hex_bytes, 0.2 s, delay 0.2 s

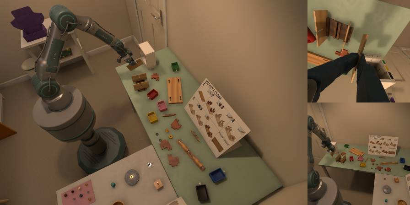R -262 988 1071, 28 93 23, -33 -13 93, 3. Base. Camera 1164, -8 82 56, 100 10 0

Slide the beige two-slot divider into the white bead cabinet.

8028F37FD8085C86E5FF9800800800
